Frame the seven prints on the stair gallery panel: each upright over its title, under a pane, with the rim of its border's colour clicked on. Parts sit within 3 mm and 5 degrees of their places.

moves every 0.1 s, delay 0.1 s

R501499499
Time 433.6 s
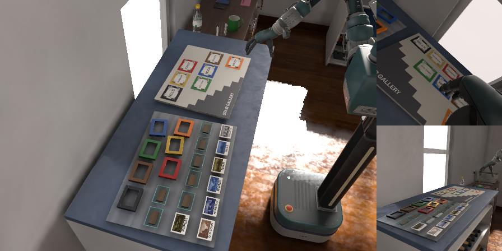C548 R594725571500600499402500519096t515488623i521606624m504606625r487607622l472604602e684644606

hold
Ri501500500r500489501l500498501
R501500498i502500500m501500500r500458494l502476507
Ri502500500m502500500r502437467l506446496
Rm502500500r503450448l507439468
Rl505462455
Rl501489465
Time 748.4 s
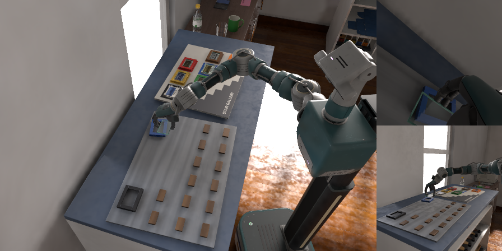C548 R481765493503600502404502529049t515514624i524578625m507578625r490542556l478542551e571707534

R504499555
R504499555
R504499554500501500500
R504499554t502515498i499492499r500501500
R504499554500501499500
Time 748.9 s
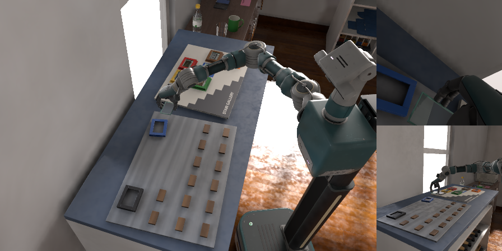C548 R483765524504600502405503531049t515514624i524578625m507578625r490542556l478542551e583703541

R504499554
R504500553501501500500
R505502553501501500500
R505504551500501499500
R504510541500501500500
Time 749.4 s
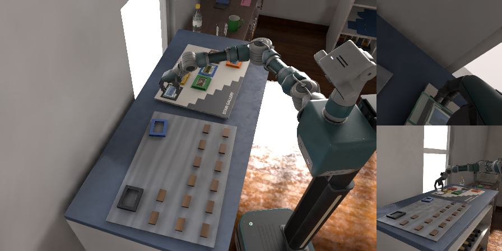C548 R485766553506600502406505532049t516514624i524578625m507578625r490543556l478542551e587702543

R502516528501501500500e495503497
R502516513e494504497
R501511503e495503498
R502506499
hold
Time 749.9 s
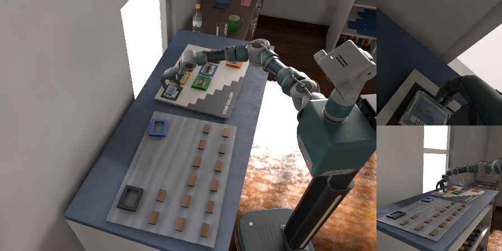C548 R485773561506600503406505533049t516514624i524578625m507578625r490543556l478542551e586703542

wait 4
R501499498
hold
hold
hold
R502502499
R503504499500499500500
R503504498t500515498
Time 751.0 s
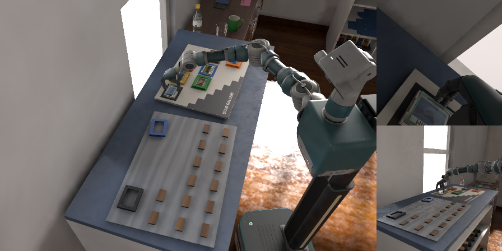C548 R485774561506600503406505533049t516514624i524578625m507578625r490543556l478542551e586704542

R502502498
R500501497
R500501497499500500500
R500501497498500501500
R501501499497500501500
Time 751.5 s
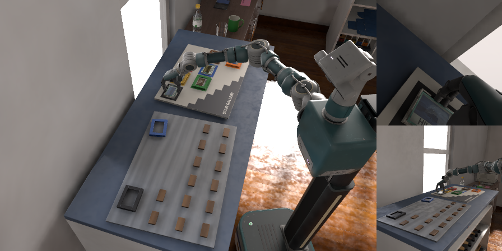C548 R485775561506600502406505533049t515514624i524578625m506578625r490543556l478542551e585704542

R500500499497500501500
R499500499498500502500
R500501500500500503500
R502501499501500504500
R502500499501500503500
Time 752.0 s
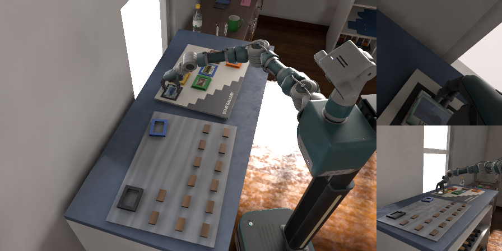C548 R485776561502600499405502533049t515513624i524577625m506577625r490543556l478542551e587704543

hold
hold
Rt500508499i500497499m500497499
Rt499500500i500500501m500500501
Rt500499500i500501500m500501500
Rt500499500i500502500m500502500
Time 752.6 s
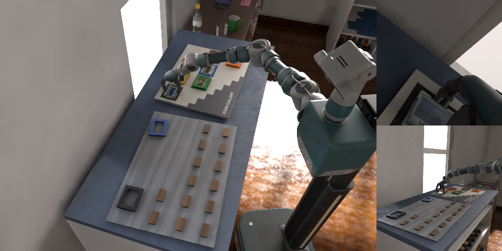C548 R485776561500600500405500533052t515511624i524578626m506578625r490543556l478542551e587704543

Rt500499500i500503500m500503500
Rt500498500i500503500m500503500
Rt500492500i500510500m500511500r500499502l500499503
R501498499t500490500i500515500m500516500r500498506
Rt500493500i500514499m500516499r500499505l501498506
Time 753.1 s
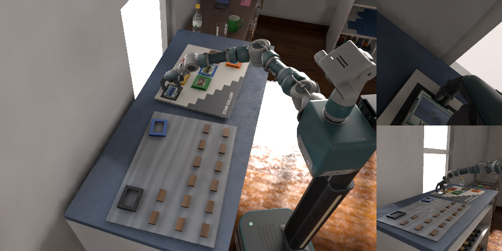C548 R485776561500600500405500532070t515504624i524589626m506589625r490542559l478541553e587704543

Ri500504500m500508500l500499504
Rt500497500i500501500m500501500r500500502l500500503
R502494498t500492500i500505500m500504500r500500502l500500502
R502489497t500490500i500509500m500507501
R500481491i500506500m500506500r500500502
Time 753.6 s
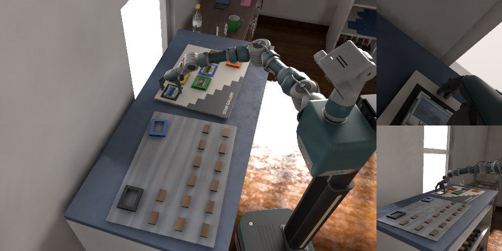C548 R485774561500600500405500533092t515494624i524601625m506601625r490541563l478540558e588703543

R497476482i500502500l501500501
R494478468
R492485456500499500500r500499501
R491492449l500500501
R490496447500499500500r500499501
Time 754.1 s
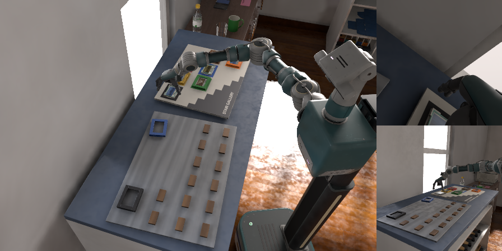C548 R481765543500600500405500532096t515491624i524603625m506603625r490541565l479539559e586702543

R489498446500499500500
R489499447500499500500e479505490
R490499447500499500500e478504489
R490499447
R490499447500499500500
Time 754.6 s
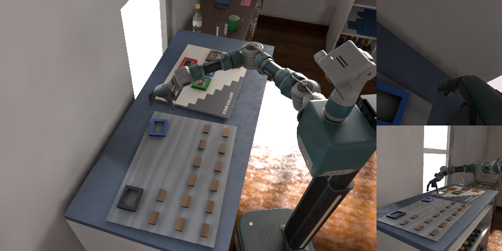C548 R474765514500600500405500530096t515491624i524603625m506603625r490540566l479539560e575705537

R490499447500499500500
R490499447500499500500
R490499447500499500500
R490499447500499500500
R490500447500498500500e472506473
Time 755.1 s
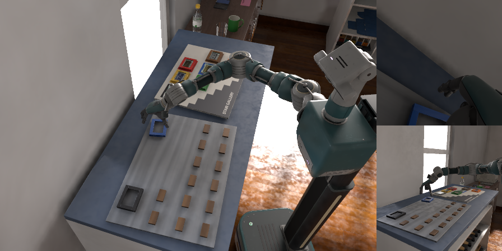C548 R468765486500600500404500529096t515491624i524603625m506603625r490540566l479539560e561710526

R490500447e472504471
R490499447e473503469
R490499447
R490499447500499500500
R490499447
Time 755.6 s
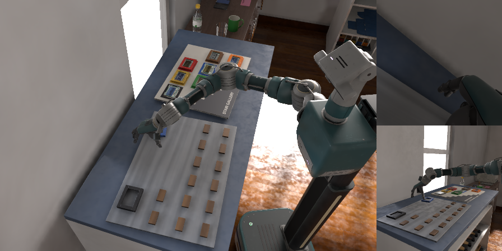C548 R462765457500600500404500527096t515491624i524603625m506603625r490540566l479539560e546713509

R490499447500499501500
R490499447
R490499447500499500500e482499455
R490499447500499500500e484496453
R490499447
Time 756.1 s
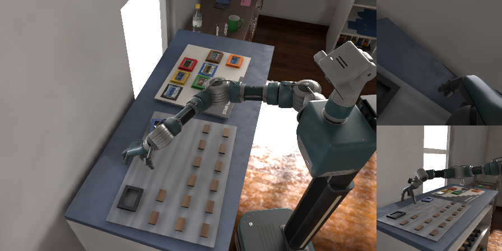C548 R455765429500600499403501525096t515491624i524603625m506603625r490540566l479539560e536713485

R490501448500499501500
R491503450500498501500
R493507459
R495510469
R498512484
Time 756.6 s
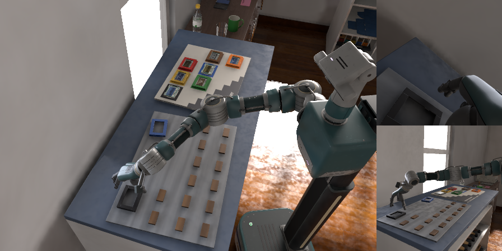C548 R450768405500600500403500523096t515491624i524603625m506603625r490540566l479539560e533714460

R500511494
R501507500500500500500
hold
hold
hold
R502503499t500507500i500495500m500494500
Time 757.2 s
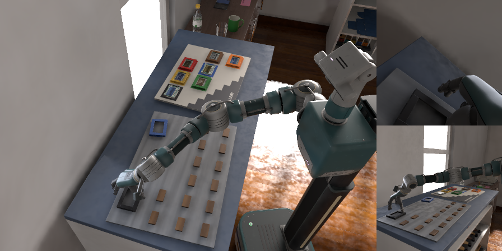C548 R449771404500600500403500523096t515491624i524603625m506603625r490540566l479539560e534715458

R502508499
R501511499t500506500i500496500m500494500
R501511499t500506500i500496500m500494500
R502508499t500507500i500495500m500494500
R502505499t500506500m500495500
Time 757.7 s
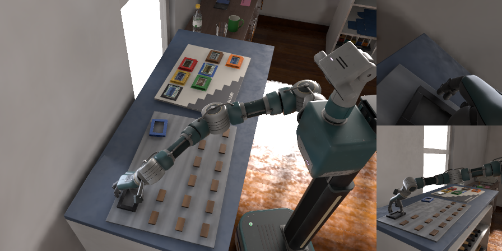C548 R449776404500600500403500523077t515502624i524594626m506593625r490540566l479539560e534718456

Rt500506500i500496500m500495500
R502501500t500501500i500495500m500499500
Rt500502500i501500500
R501500500t500511500i500497500m500496500r500500499l500500499
Rt500520500i499493501m500492500r500500497l500500497
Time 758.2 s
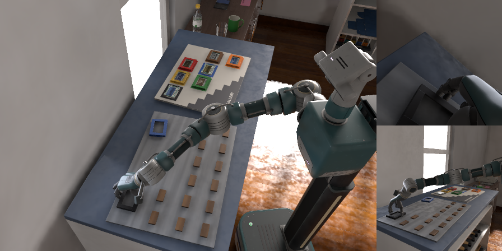C548 R450777404500600500403500523073t515504624i524592625m506592625r490540566l479539559e534718456

Rt501525499i499489501m500488500l501500497
Rm500488499r500500497
Ri499488500m500487499r500500497l501501498
Rl500500498
Rr500500497l500500498
R502499499t501524498r500500497l500500498
R502495499
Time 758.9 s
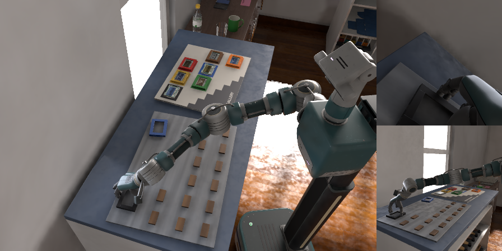C548 R449777404500600500403500523070t515505624i524591625m507591625r490540560l479540554e534718456

R502489500r500501498l500501498e498493501
R503481506e496489510
R505475515
R507477530500501499500t502524498r499501499l500501499
R510483543
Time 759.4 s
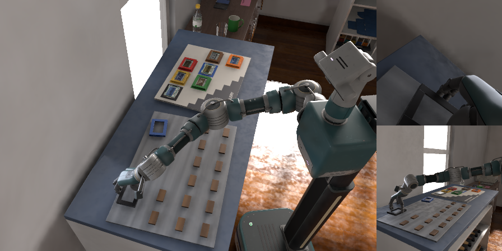C548 R451768408500600500403500523070t515505624i524591625m507591625r491541557l479541552e533714466

R512490550500501499500
R512495551501501499500t501524498r500501499l500500499
R512498551501501498500e510498544
R512499550e513496544
R512499551500501499500e516497543
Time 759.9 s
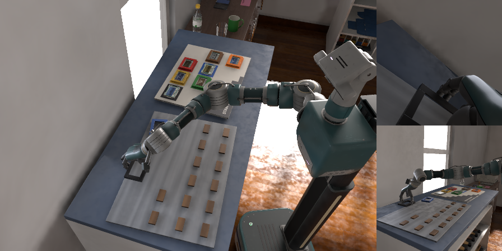C548 R457765436502600500403502525070t515506624i524591625m507591625r490542556l478542551e538713493

R513499551500501499500
R512499552500501498500
R512499551
R512500551500501499500
R512499551501501499500e523494532
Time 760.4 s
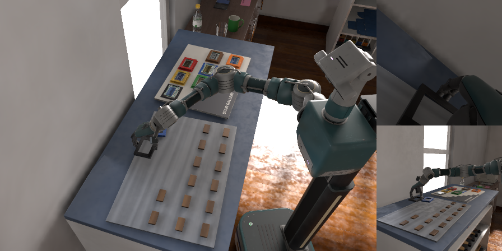C548 R463765464504600500404504527070t515506624i524591625m507591625r490542556l478542551e550712514

R512499551501501498500e524492530
R512499551e523492527
R512499552500501499500
R513499551500501499500
R512499551500501499500
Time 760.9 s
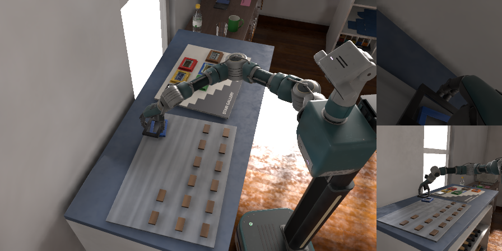C548 R469765493506600501404506529070t515506624i524591625m507591625r490542556l478542551e563708529

R512499551500501499500
R512499551500502499500
R512499551501502499500
R512499551501501499500
R513499551
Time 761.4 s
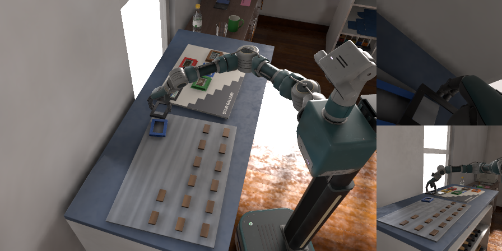C548 R475765521508600501405508531070t515506624i524591625m507591625r490542556l478542551e576706538

R513499551500501499500
R512499551
R512500550500501499500
R512502548e506494504
R510506540501501500500e502496502
